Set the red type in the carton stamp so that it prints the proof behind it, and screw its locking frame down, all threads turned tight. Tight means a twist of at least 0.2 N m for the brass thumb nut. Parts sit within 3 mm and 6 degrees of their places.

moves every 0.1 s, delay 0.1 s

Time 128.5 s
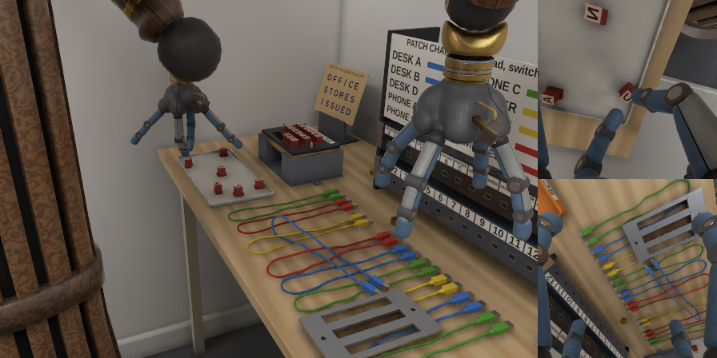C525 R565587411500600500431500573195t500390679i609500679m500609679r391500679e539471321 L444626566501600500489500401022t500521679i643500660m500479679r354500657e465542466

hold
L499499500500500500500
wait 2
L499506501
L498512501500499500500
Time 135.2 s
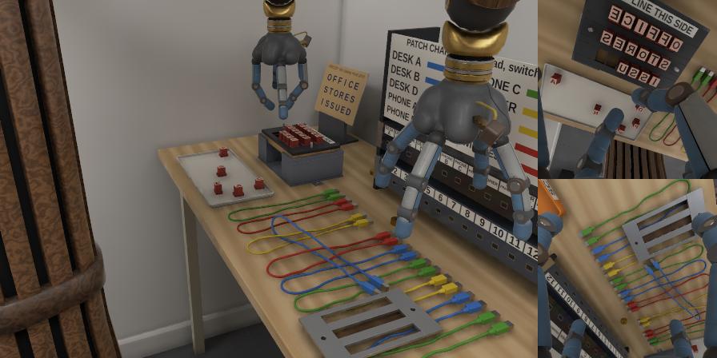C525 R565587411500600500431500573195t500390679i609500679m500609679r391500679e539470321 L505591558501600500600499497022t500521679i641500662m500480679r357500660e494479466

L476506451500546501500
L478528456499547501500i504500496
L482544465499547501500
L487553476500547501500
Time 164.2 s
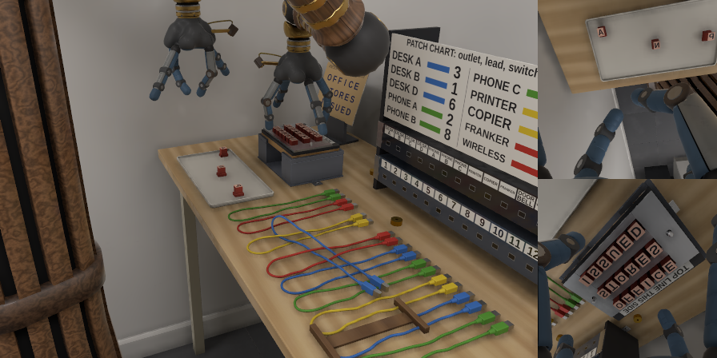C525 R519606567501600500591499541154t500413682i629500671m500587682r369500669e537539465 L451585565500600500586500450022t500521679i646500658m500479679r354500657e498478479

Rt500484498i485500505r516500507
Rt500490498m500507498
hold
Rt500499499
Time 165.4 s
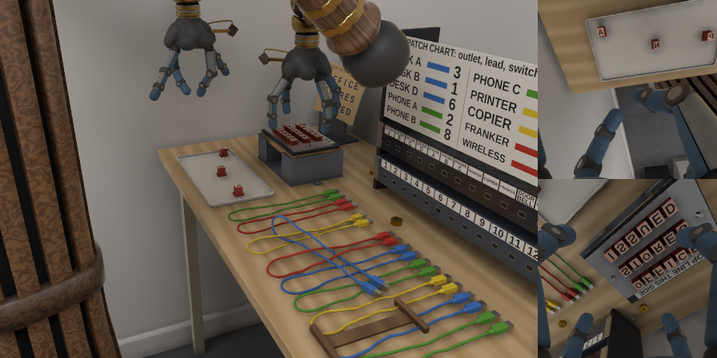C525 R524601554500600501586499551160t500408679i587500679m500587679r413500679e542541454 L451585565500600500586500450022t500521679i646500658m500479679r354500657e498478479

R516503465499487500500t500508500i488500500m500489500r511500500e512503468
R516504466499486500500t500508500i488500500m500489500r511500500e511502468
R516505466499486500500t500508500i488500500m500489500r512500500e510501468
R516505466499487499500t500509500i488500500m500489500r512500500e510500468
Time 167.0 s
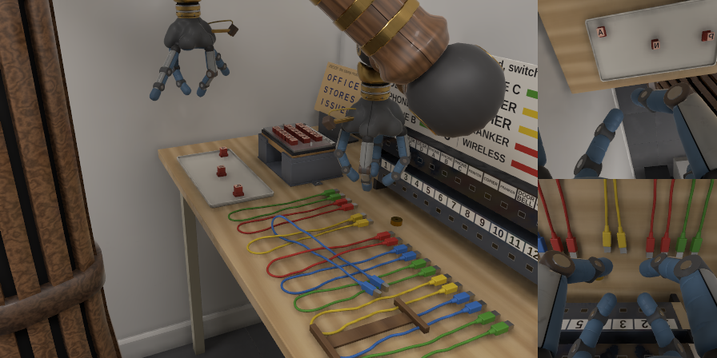C525 R557617496504600503536496593050t500463679i534500679m500533679r466500679e554540392 L451585565500600500586500450022t500521679i646500658m500479679r354500657e498478480

R518518476500500499500t500500501i499500500m500498500r502500500
R514518482t500500501i499500500m500499500r501500500
R509516490t500512495i486500493m500486493r514500493e499499495
R505514497t500501500i502500501m500502501r498500501
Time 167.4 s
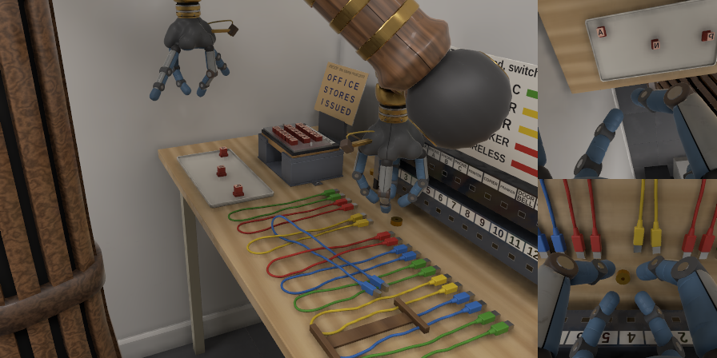C525 R565626487505600503536496593036t500469677i526500676m500525676r474500676e551540382 L451585565500600500586500450022t500521679i646500658m500479679r354500657e498479480

R503509501t500501500i500500501m500500501r500500501
Rt500507498i491500496m500491496r509500496
R499500500t500498501i502500501m500503501r497500501
Rt500497502i508500503m500508503r492500503
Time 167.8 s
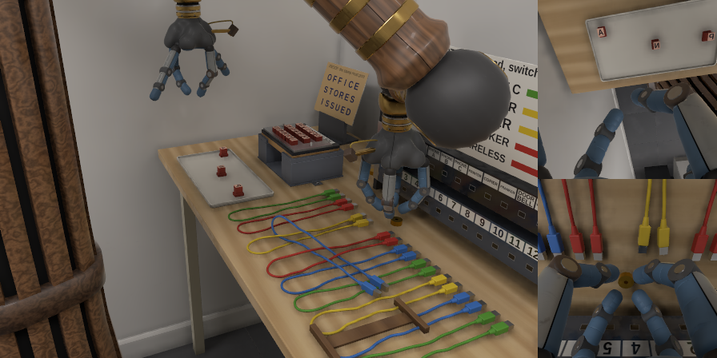C525 R566629487505600502536496593026t500474676i520500674m500520674r480500674e551541383 L451585565500600500586500450022t500521679i646500658m500479679r354500657e498479480

hold
hold
hold
hold
R499499501
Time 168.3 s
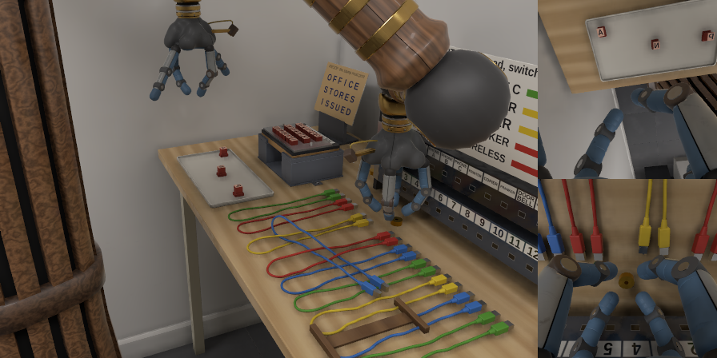C525 R566629487505600502536496593041t500469679i531500678m500530679r469500679e551541383 L451585565500600500586500450022t500521679i646500658m500479679r354500657e498479480

R498498501
hold
R499499500
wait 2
R502507501
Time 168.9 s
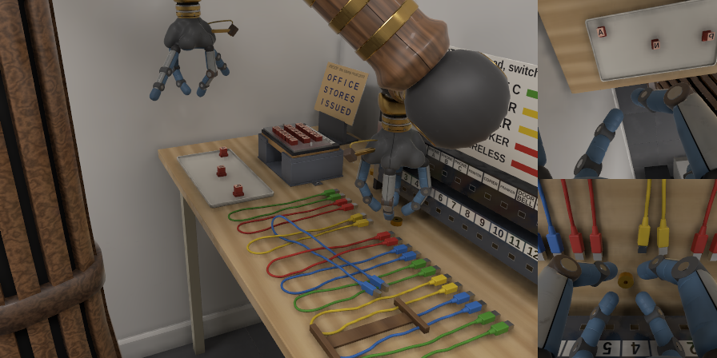C525 R566629487505600502536496593042t500469679i531500678m500530679r469500679e551541383 L451585565500600500586500450022t500521679i646500658m500479679r354500657e498479480

R504514502
R503515502
R502512501t500502500i498500500m500498500r502500500
R500506500t500508500i492500500m500492500r508500500
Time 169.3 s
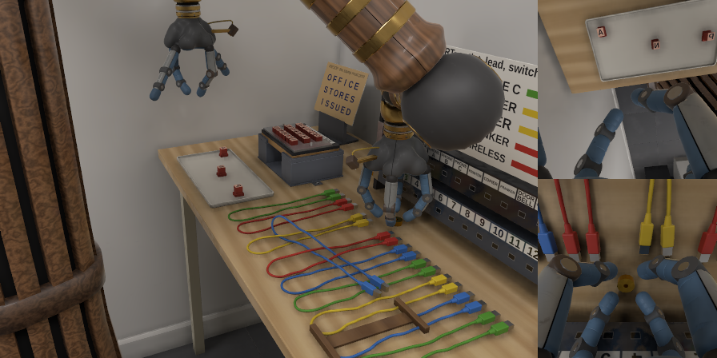C525 R568634488505600502536496593042t500469679i531500678m500530679r469500679e550542385 L451585565500600500586500450022t500521679i646500658m500479679r354500657e498479480

R499502499t500511500i489500500m500488500r512500500
Rt500512500i488500500m500488500r512500500
Rt500501500i499500499m500498499r502500499
Rt500498498i499500497m499497496r503501496
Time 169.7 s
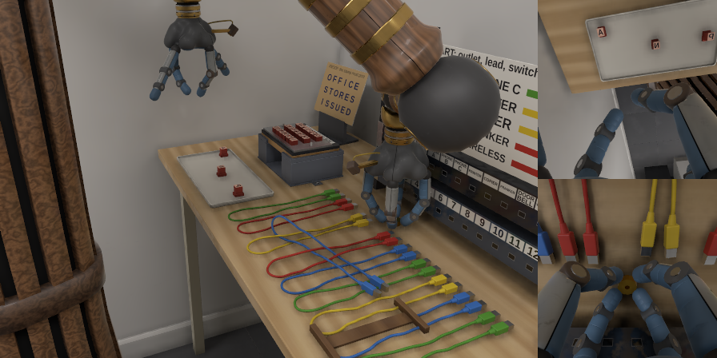C525 R568636488505600502536496593022t500480679i521500679m501522680r477499680e550543385 L451585565500600500586500450022t500521679i646500658m500479679r354500657e498478480

Rt500498498
Rt500504499i495500499m499493498r507501498
Ri496500500r505500500
hold
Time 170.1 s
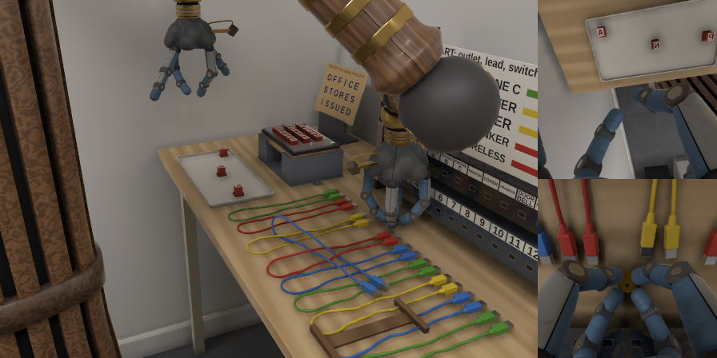C525 R568636488505600502536496593021t500480678i520500677m500520678r480500678e550543385 L451585565500600500586500450022t500521679i646500658m500479679r354500657e498479480

R499498500i496500499
R497494499r505501498
R493489499500499500500r504501498
R486487504499494500500
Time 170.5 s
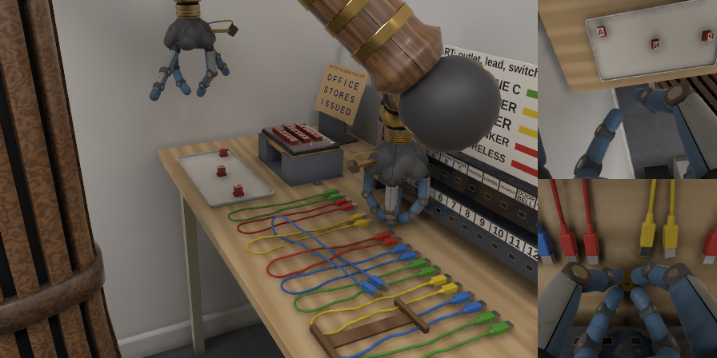C525 R568635488505600502536496593017t500481678i518500678m500518678r482500678e550543385 L451585565500600500586500450022t500521679i646500658m500479679r354500657e498479480

R480487511499488500500
R476485517499479500500t500499501i502500502m500502502r498500502e516487517
R483489513499482500500t500502501i499500502m500499502r501500502
R493495505i498500501
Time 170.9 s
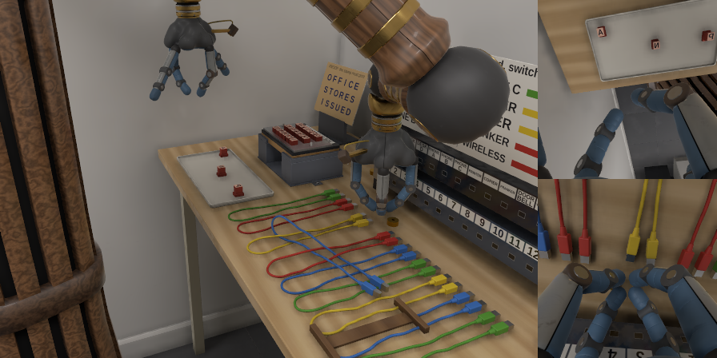C525 R560628492505600502514497599015t500482678i518500678m500516678r483500678e555538389 L451585565500600500586500450022t500521679i646500658m500479679r354500657e498478480

R498499500500499500500t500501500i497500499m500497499r502500499
Ri499500500m500499500r501500500
Rt500501500i499500500m500498500r501500500
R500499499500502500500t500499500i501500500m500501500r499500500
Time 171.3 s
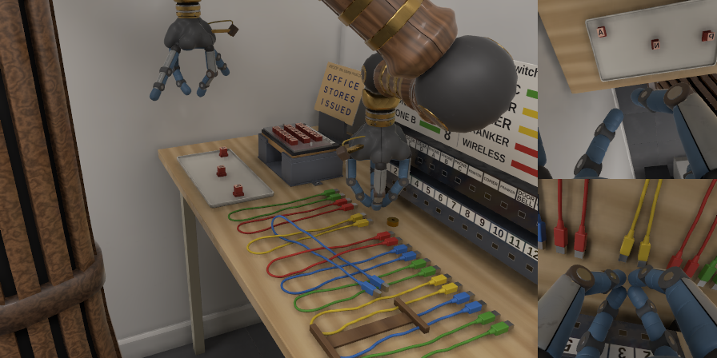C525 R559628493505600502511497599011t500484678i515500679m500514679r485500678e555538389 L451585565500600500586500450022t500521679i646500658m500479679r354500657e498478480

R504500497500505501500t500494500i506500500m500507500r494500500
R508501494500508501500t500489500i511500500m500513500r488500500
R510502491500510501500t500490501i511500501m500512501r489500501
R511502490500511501500r492500501
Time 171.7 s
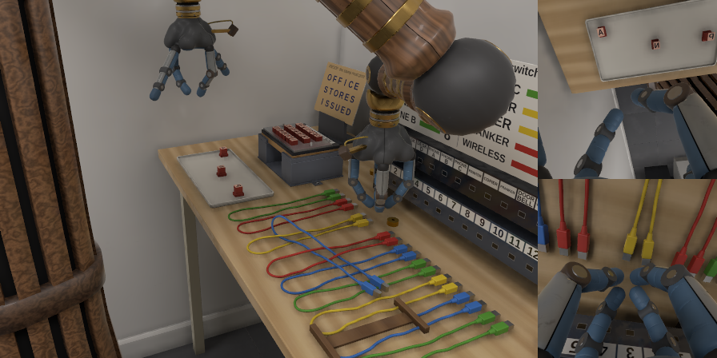C525 R561629491504600502518498598022t500478678i520500678m500520678r480500678e554539388 L451585565500600500586500450022t500521679i646500658m500479679r354500657e498478480

R511502491500511502500t500498500
R508501493499509501500
R505500495499506500500
R502500498500503500500
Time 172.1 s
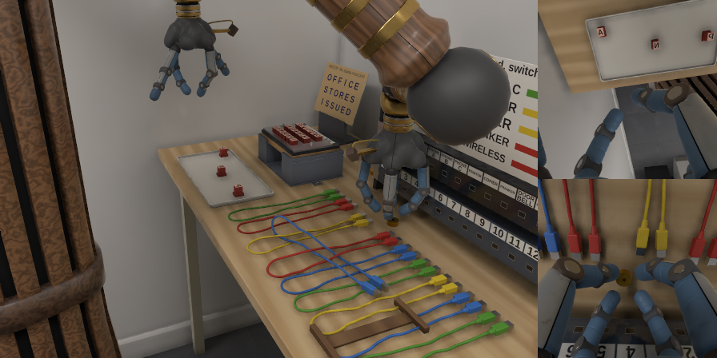C525 R566630487502600501533499594035t500472679i527500679m500527679r472500679e552540385 L451585565500600500586500450022t500521679i646500658m500479679r354500657e498478480

hold
hold
R499505500
R500512501
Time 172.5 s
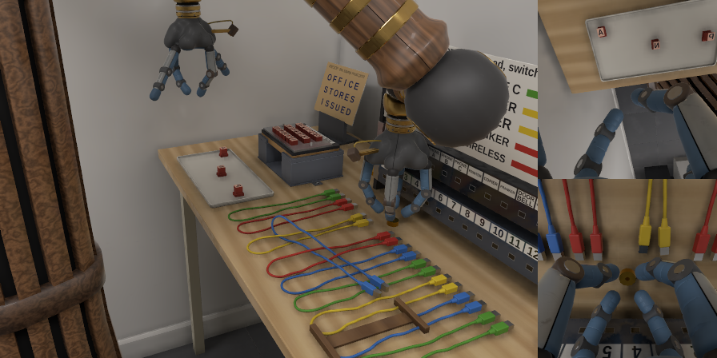C525 R567630487501600501536499593035t500472679i527500679m500527679r472500679e551541385 L451585565500600500586500450022t500521679i646500658m500479679r354500657e498479480

R500514502
R500512501t500502501i496500500m500496500r503500500
R499506500t500508501i491500500m500491500r509500500
R499502499t500512500i488500500m500488500r513500500
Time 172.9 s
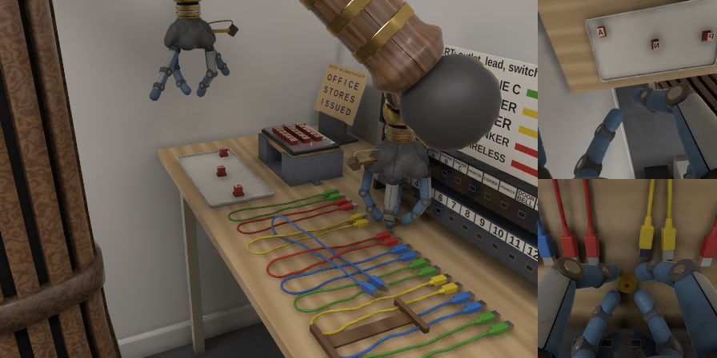C525 R567636487501600501536499593034t500473679i527500679m500527679r473500679e550543386 L451585565500600500586500450022t500521679i646500658m500479679r354500657e498479480

Rt500503499i495500498m500495498r505500498
Rt500501497i496500496m500495496r504500496
hold
Ri497500498m500497498r503500498
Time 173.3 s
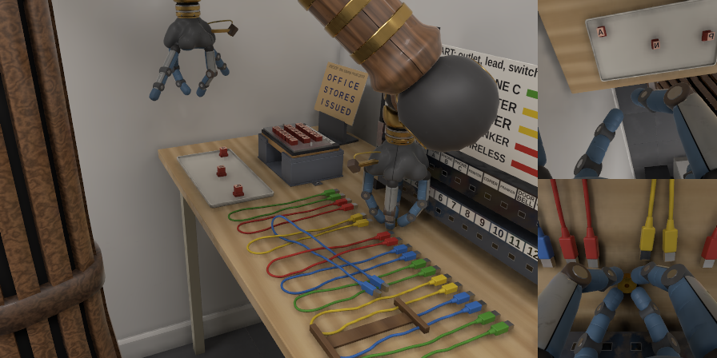C525 R567636487501600501536499593022t500479679i520500679m500521679r478500679e550543386 L451585565500600500586500450022t500521679i646500658m500479679r354500657e498479480

Ri498500499m500497498
hold
hold
R499497500r503500498
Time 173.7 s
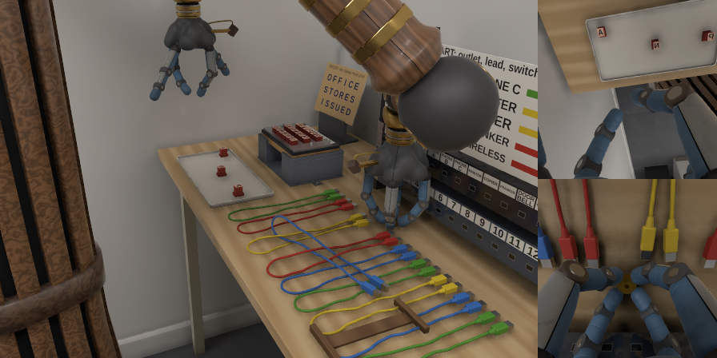C525 R568637487502600501536499593022t500479678i520500678m500520678r478500678e550543386 L451585565500600500586500450022t500521679i646500658m500479679r354500657e498479480

R497493499
R493488500
R485486510500495500500e508494508
R478485520499487500500
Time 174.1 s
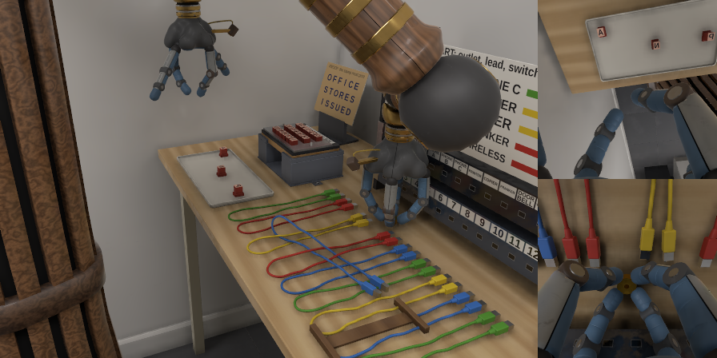C525 R566634487502600501536499593022t500479678i520500678m500520678r478500678e550543385 L451585565500600500586500450022t500521679i646500658m500479679r354500657e498478480

R474484525499476500500
R472483527499467500500
R472481526499459500500
R472480525500453500500
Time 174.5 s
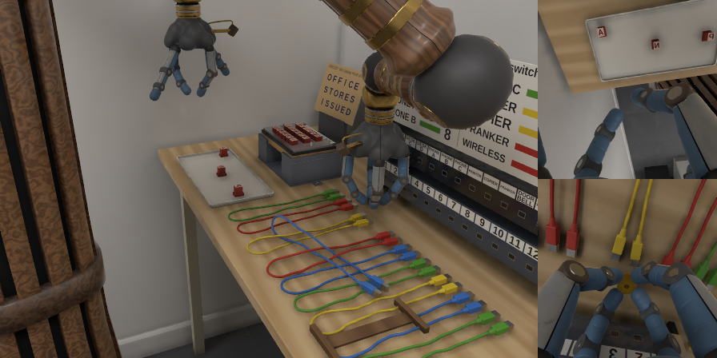C525 R555627499502600500495500600022t500479678i520500678m500520678r478500678e559535398 L451585565500600500586500450022t500521679i646500658m500479679r354500657e498479480

R473480525500450501500m499497499e524468535
R473479525499450501500e522467539
R475479526499451500500e518469541
R475480527500451501500e514471541
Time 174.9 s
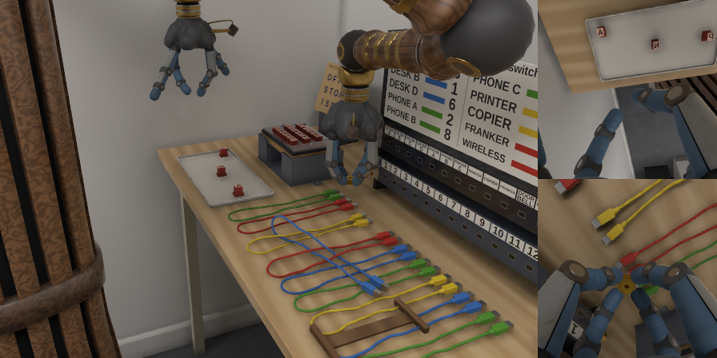C525 R545619508501600500434501576022t500479678i520500678m500520678r478500678e567524410 L451585565500600500586500450022t500521679i646500658m500479679r354500657e498478480

R476480528500450501500m500497498
R477480527500450501500
R478480528500450501500
R480481530500450500500
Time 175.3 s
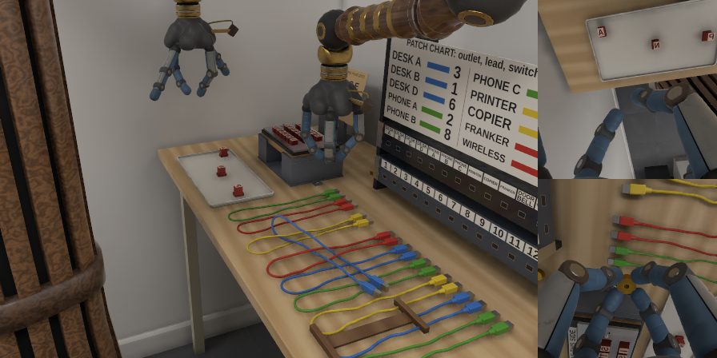C525 R535611520501600500400501510022t500479678i520500678m500520678r478500678e572511428 L451585565500600500586500450022t500521679i646500658m500479679r354500657e498478480

R481484532500451500500e498473544
R483486534500451500500
R486490535500453500500
R491496535500458500500
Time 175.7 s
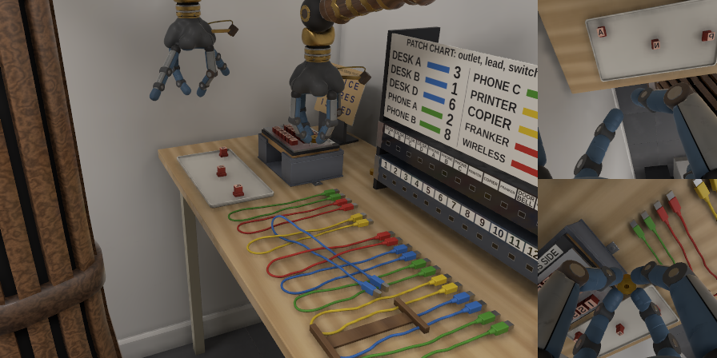C525 R527604534500600500421500439022t500479678i520500678m500520678r478500678e571499447 L451585565500600500586500450022t500521679i646500658m500479679r354500657e498478479

R498504530500468500500
R503509522501478500500e490500520
R505510512501488500500e494502510
R505508504501496500500
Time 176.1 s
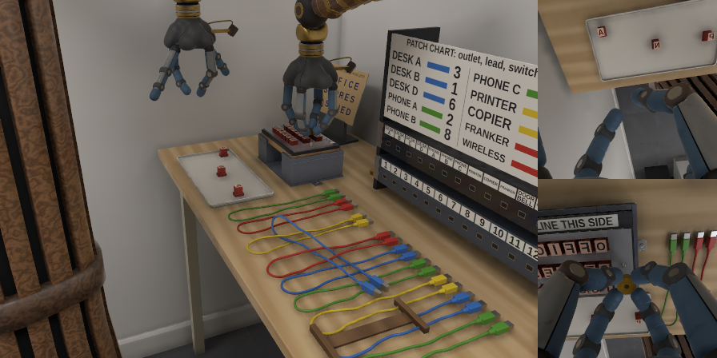C525 R525605547500600499461499408022t500479678i520500678m500520678r478500678e566497460 L451585565500600500586500450022t500521679i646500658m500479679r354500657e498478479

R502504500501499500500
hold
R499499499
Ri497500499
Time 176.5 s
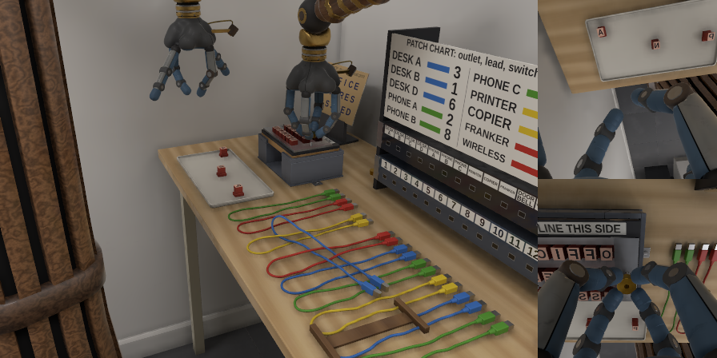C525 R527607548500600500465500406022t500479678i520500678m500520678r478500678e566498460 L451585565500600500586500450022t500521679i646500658m500479679r354500657e498478479

hold
Ri497500498
Rr503501499
hold
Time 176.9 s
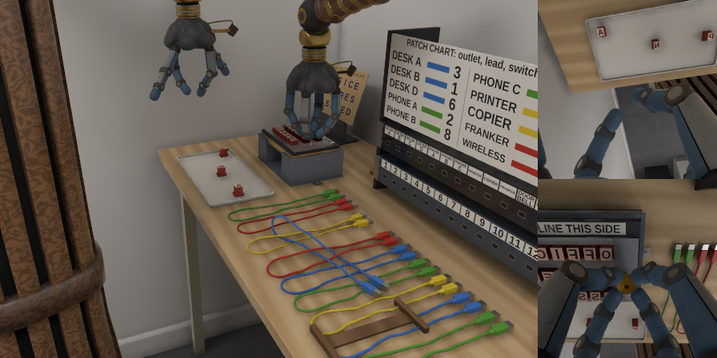C525 R527607548500600500465500406022t500479678i520500678m500520678r478500678e566498460 L451585565500600500586500450022t500521679i646500658m500479679r354500657e498478479

hold
hold
hold
R499504499
R499508498
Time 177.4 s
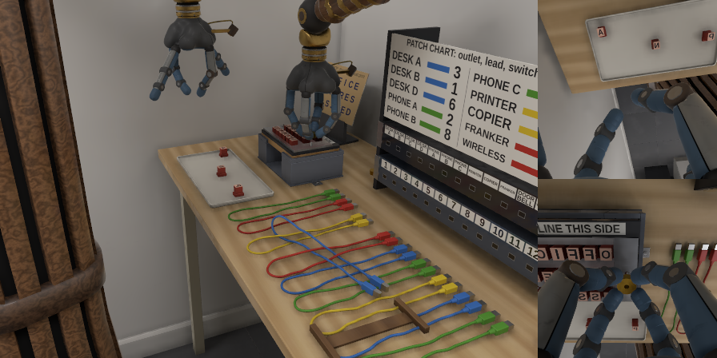C525 R527608548500600500464500407022t500479678i520500677m500520678r478500678e566498460 L451585565500600500586500450022t500521679i646500658m500479679r354500657e498478479

R499507499
R499505500
R499504500
R499503500m499497499r504500498
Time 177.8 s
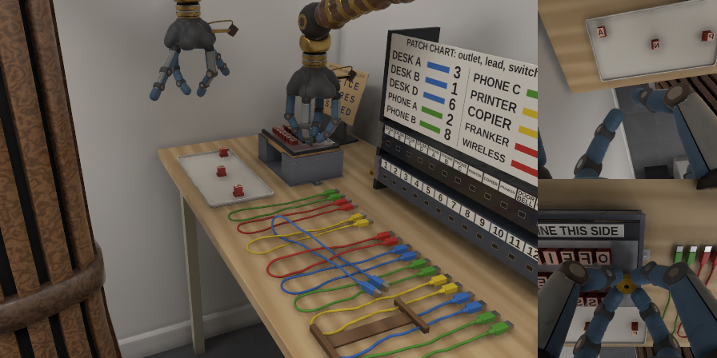C525 R527611548500600500464500407022t500479678i520500677m500520678r478500678e565500460 L451585565500600500586500450022t500521679i646500658m500479679r354500657e498478479

R499503500
R498503500i498500499
hold
Rm500498499
